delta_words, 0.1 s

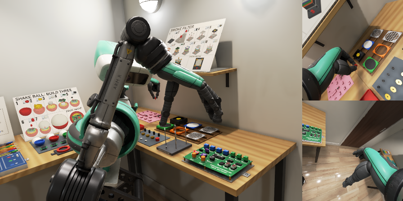R 73 159 501, 0 100 -1, 100 0 7, 96, tips 15 -12 123, 21 106 124, 4 106 125, -13 107 122, -28 104 102. L 0 272 1343, 3 100 2, -96 3 -28, 0, tips 15 -39 125, 16 -55 126, 6 -44 66, -10 -41 59, -22 -40 54. Base. Camera 486, -2 21 98, 100 9 0

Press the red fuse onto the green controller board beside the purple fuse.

R right 0 L right 47 up 7 near 45 ccw 4t501493498i501507498m500500500r500500500l500500500
